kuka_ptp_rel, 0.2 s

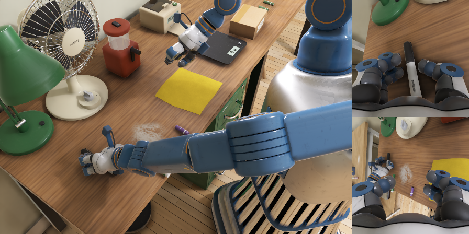R joints 47 22 28 145 2 -30 102, 426 -247 183, 70 10 -71, -50 -64 -58, 50, tips 0 -37 109, 15 36 110, -15 36 110. L joints 5 84 17 66 -36 -10 48, 691 -56 20, 64 -51 -58, -76 -57 -33, 26, tips 0 24 108, 15 -24 109, -15 -24 109. Torso joints 204. Camera 547 453 760, -11 -64 -76, -98 18 -1

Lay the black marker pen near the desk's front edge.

R: PTP_REL {A1 -0.06, A2 0.01, A3 -0.02, A4 -0.03, A5 0.06, A6 0.02, A7 -0.03}
R: GRIP(49.9)
L: PTP_REL {A1 0.15, A2 0.38, A3 0.17, A4 -0.34, A5 -0.21, A6 0.04, A7 -0.07}
L: GRIP(17.2)
L: SET_thumb({thumb_x 0.0, thumb_y -2.2, thumb_z -0.4})
L: SET_index({index_x 0.0, index_y 1.5, index_z 0.1})
L: SET_middle({middle_x 0.0, middle_y 1.5, middle_z 0.1})
